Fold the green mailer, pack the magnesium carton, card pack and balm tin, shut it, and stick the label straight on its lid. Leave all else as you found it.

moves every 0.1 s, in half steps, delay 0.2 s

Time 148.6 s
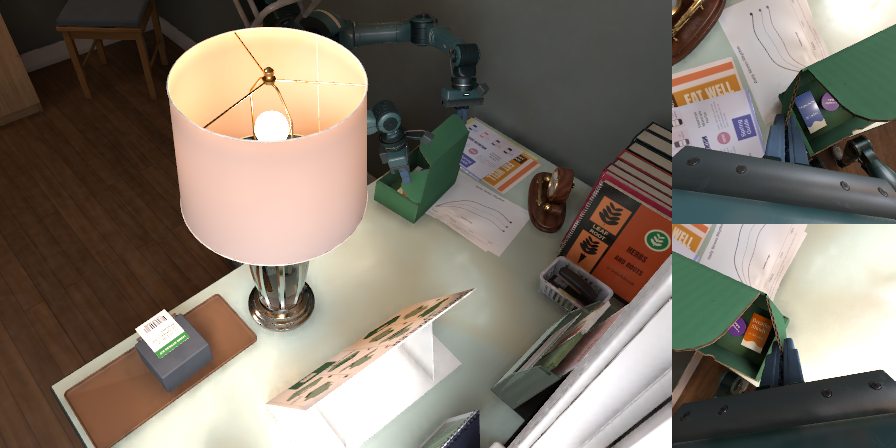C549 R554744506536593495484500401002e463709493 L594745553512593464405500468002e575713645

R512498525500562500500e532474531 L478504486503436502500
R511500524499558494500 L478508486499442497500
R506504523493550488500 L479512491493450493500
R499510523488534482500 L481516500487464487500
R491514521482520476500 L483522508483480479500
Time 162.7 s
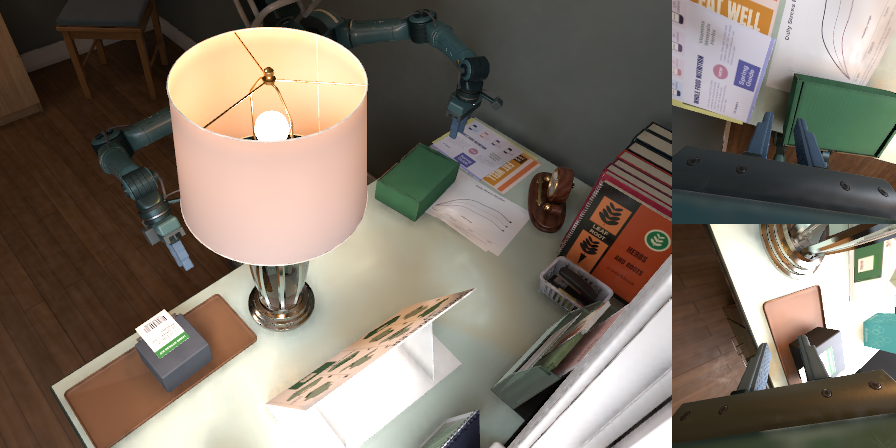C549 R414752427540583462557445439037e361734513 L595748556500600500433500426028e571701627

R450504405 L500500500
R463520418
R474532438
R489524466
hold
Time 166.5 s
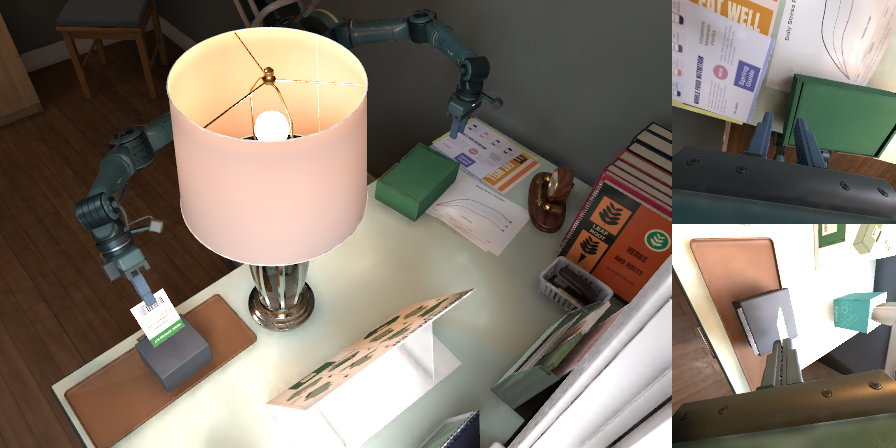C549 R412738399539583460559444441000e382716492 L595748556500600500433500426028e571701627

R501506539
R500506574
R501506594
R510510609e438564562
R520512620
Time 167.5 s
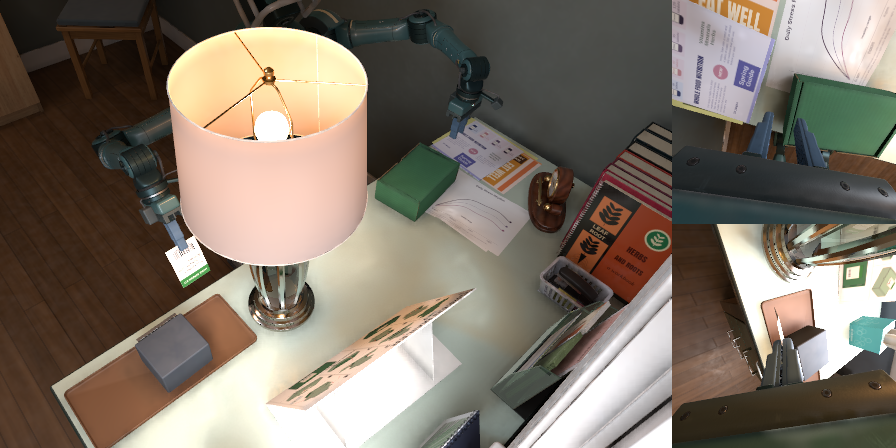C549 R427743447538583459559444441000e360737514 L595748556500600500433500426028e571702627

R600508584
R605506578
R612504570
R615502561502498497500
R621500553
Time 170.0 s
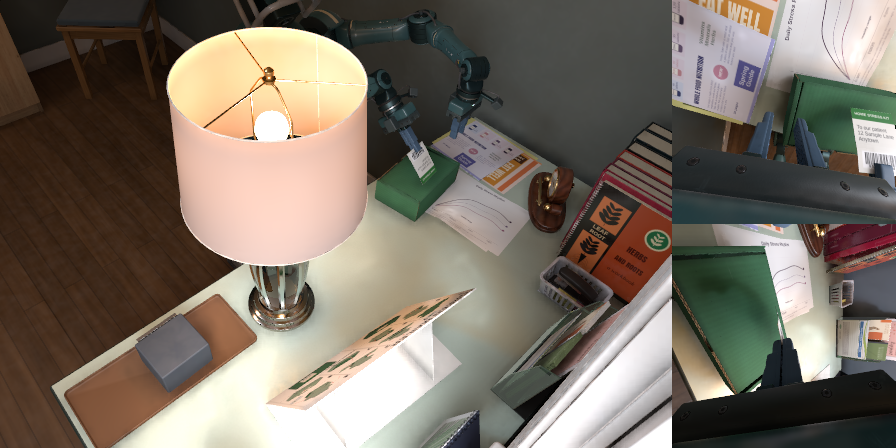C549 R567747539556568453553427457000e481698513 L595748556500600500433500426028e571702627

hold
hold
hold
R502510497 L490508489
R501520496 L480516475
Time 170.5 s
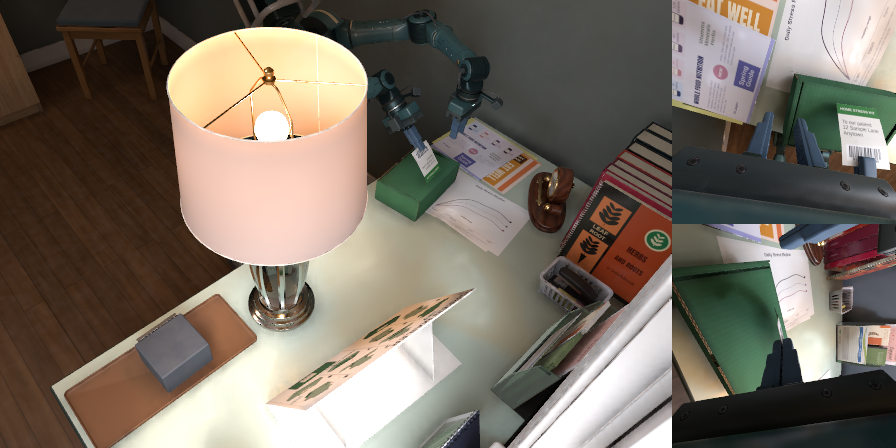C549 R568747539558567453552426458000e482698514 L595748556500600500433500426028e571702627

R497528501 L474520466
R494532506 L469520460
R489536510 L461522450
R485538512 L454526442
R485538512 L452530438
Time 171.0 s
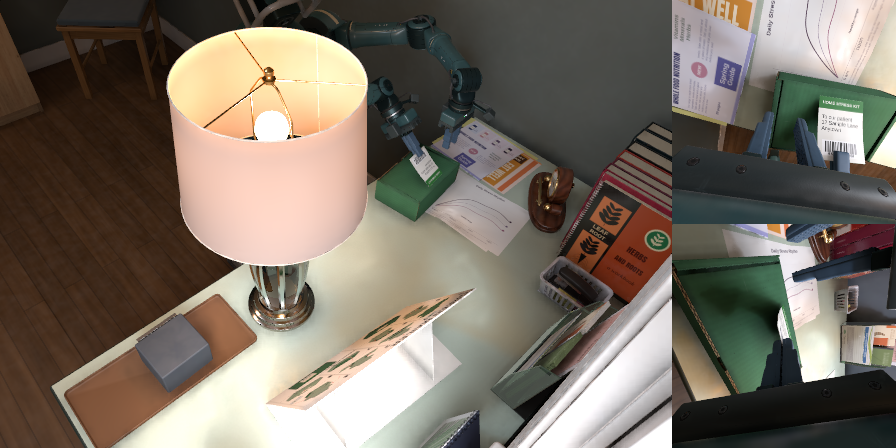C549 R567755540558567453552426458000e483702513 L587753546500600500433500426028e569704619

R486536510 L453532441
R491524506 L459540449
R496510502 L470548461
L484546480
R499502502500500500510 L494536494
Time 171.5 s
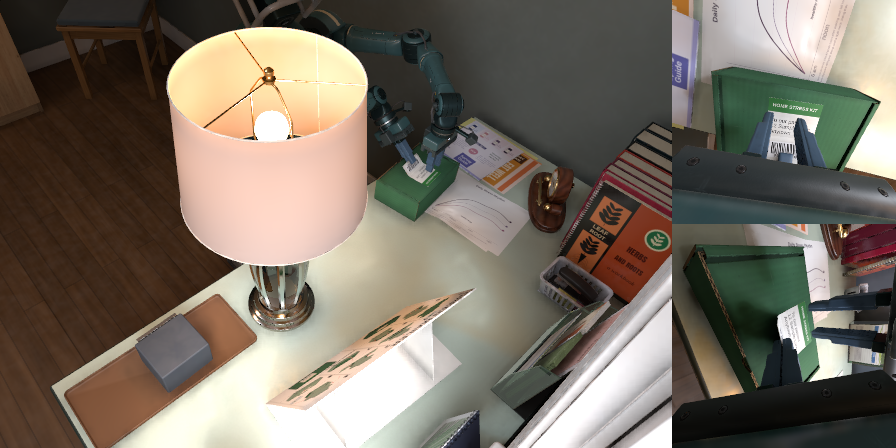C549 R564762542558567453552426458000e484705513 L575764532500600500433500426028e565709606

R499500502500500500509 L500518500
hold
hold
R500498500499500502503 L502512501
R489484510
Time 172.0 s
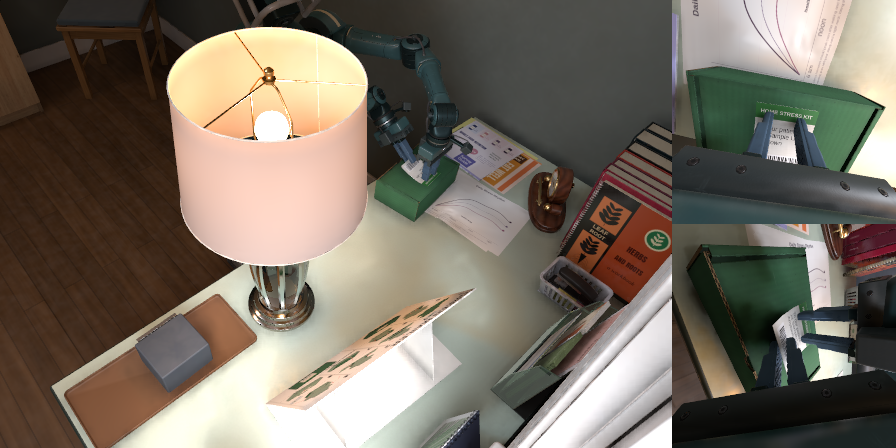C549 R563763542558567453552426458009e484705513 L574767531500600500433500426028e565710606

R472468520 L502510501
R451456520 L500496500
R431452517503502502524 L499484502
R413458520513502513500 L486478510
R402468522520500525537 L475482520
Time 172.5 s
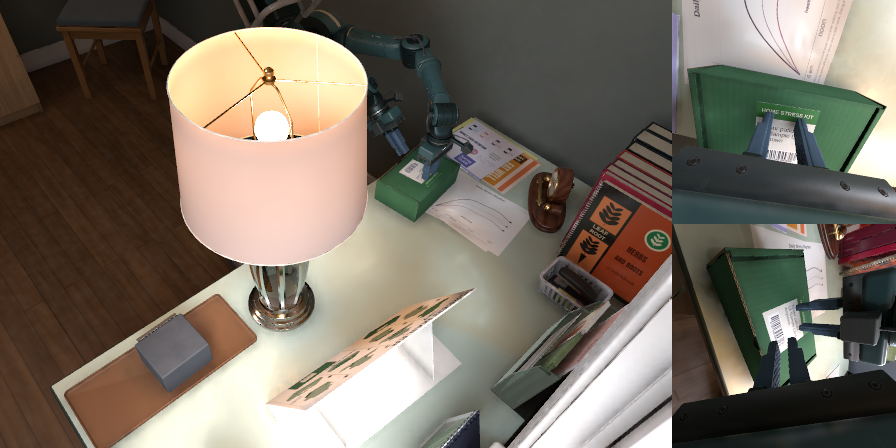C549 R550753547556569454554428457025e480699511 L574765531500600500433500426028e564709606

R405476521524500530500e460478469 L472496525
R417482517522500529500 L474508521
R450492510514500519500 L484522513
R483500503 L495530504
L502522501
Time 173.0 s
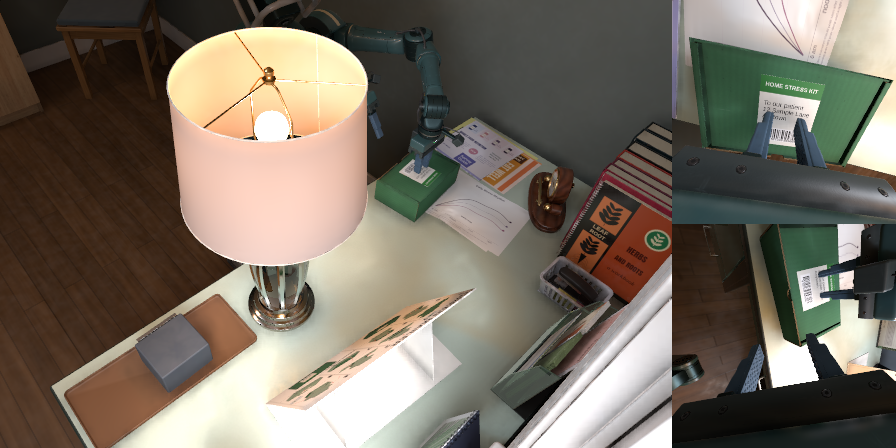C549 R531747551540585467567448447057e471694504 L568766536500600500433500426028e567708612

L499508502
L498494503
L490480508
L474480521e504480519
L461498530
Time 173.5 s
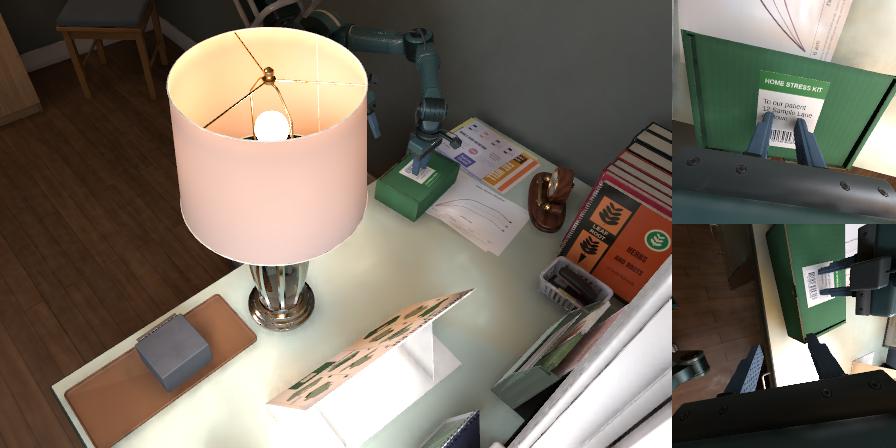C549 R530748551540586467567449446057e471694504 L567766537500600500433500426028e568708613

L474518521
L491526506
L497518501
L499508502502500501497
L499508502502500501497
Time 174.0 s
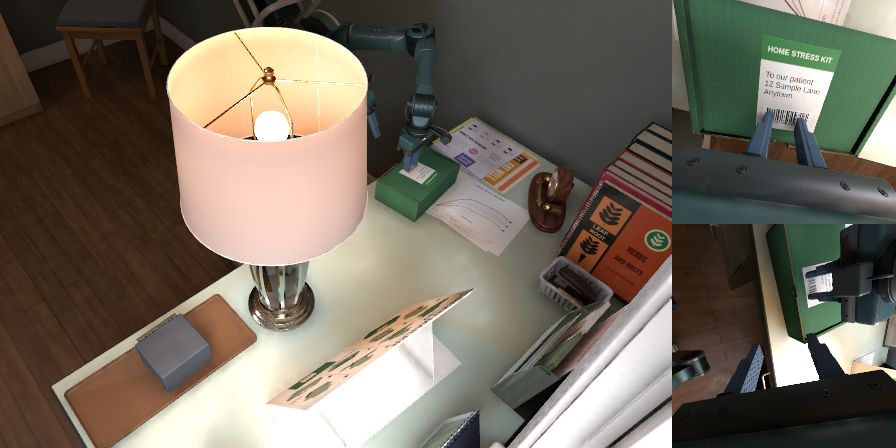C549 R530748551540586467567449446057e471694504 L562768541500600499433499426028e569707617

hold
hold
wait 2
L501468503
R500500500500500500508 L505430510501500503516
L523424541
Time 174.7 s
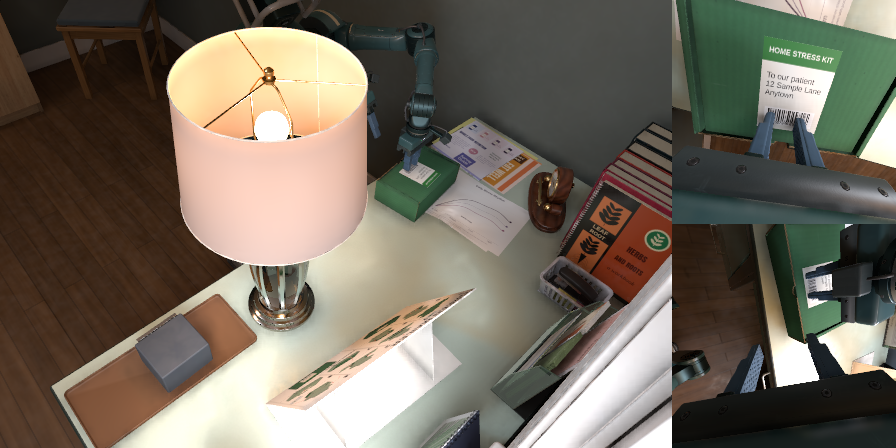C549 R530748551540586467567449446057e471694504 L562767542500600500433500426025e569706617

R502500501500500500511 L540446578500500500531
L550458595
R500502500500500500508 L554464600500500500529
L553466602e507494595
R500502500500500500508 L555468603502500501526e500496595
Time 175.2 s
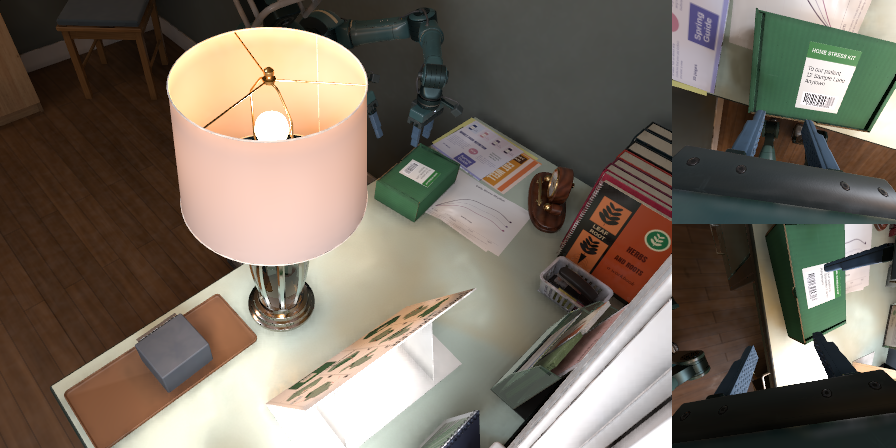C549 R531748551540586467567449446081e471694504 L573750561500600499433500426061e572701637

L555468603
L549470594
L529480557
L510494518
R500500500
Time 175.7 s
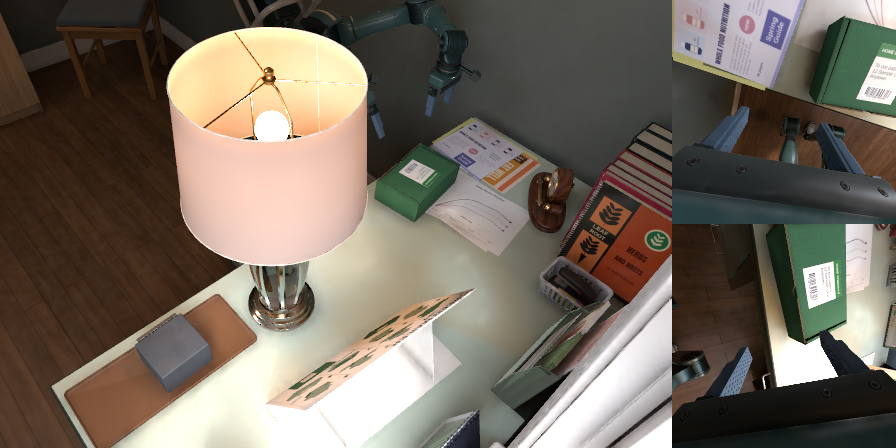C549 R531748551540586467567449446089e471694504 L586742585500600500433500426087e571702659

L501502498500500500500
hold
L500500500
hold
hold
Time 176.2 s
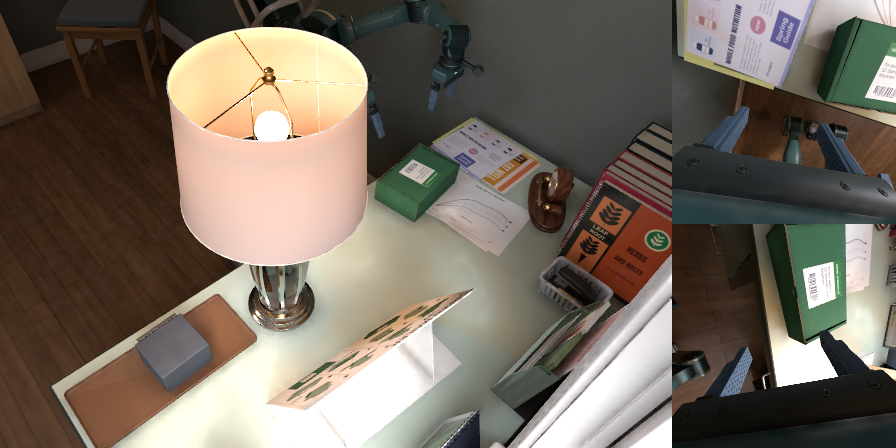C549 R531748551540586467567449446089e471694504 L586742586500600500433500426087e571702659

hold
hold
hold
hold
hold
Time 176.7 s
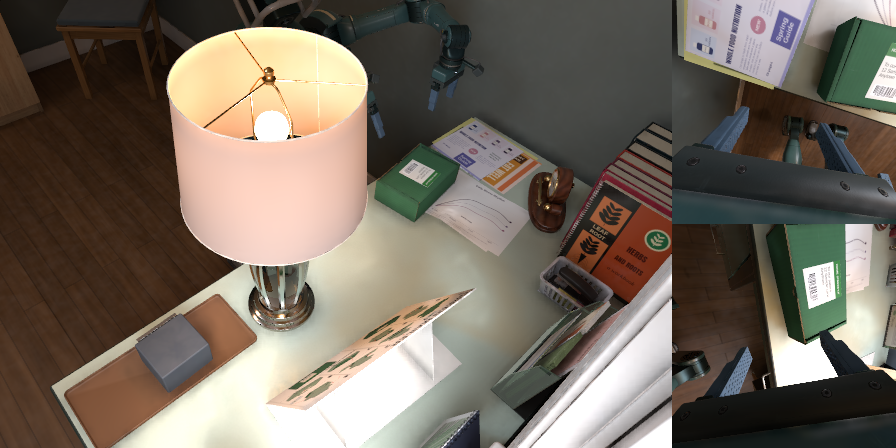C549 R531748551540586467567449446089e471694504 L586742586500600500433500426087e571702659

hold
hold
hold
hold
hold
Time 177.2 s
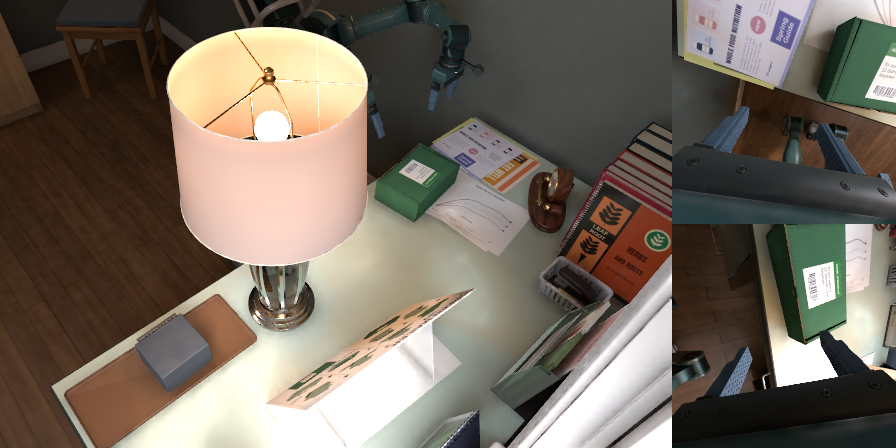C549 R531748551540586467567449446089e471694504 L586742586500600500433500426087e571702659

done
